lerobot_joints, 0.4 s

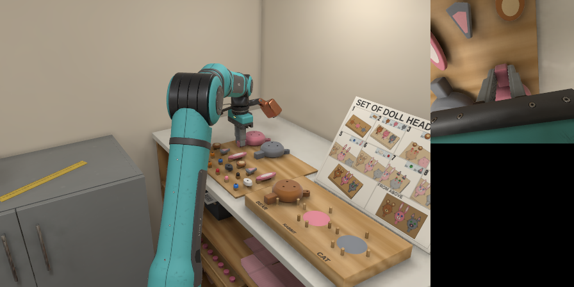R joints -57 25 82 0 72 48, 513 699 29, 0 0 -100, -17 99 0, 21. Base. Camera -10 -617 666, 28 87 -41, 95 -32 -3
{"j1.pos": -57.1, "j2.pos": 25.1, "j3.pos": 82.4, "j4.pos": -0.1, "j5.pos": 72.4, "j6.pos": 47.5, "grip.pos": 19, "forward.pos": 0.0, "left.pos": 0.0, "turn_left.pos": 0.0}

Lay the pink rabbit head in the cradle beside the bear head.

{"j1.pos": -57.0, "j2.pos": 24.2, "j3.pos": 80.8, "j4.pos": -0.1, "j5.pos": 74.9, "j6.pos": 47.3, "grip.pos": 13, "forward.pos": 0.2, "left.pos": 0.3, "turn_left.pos": 0.0}
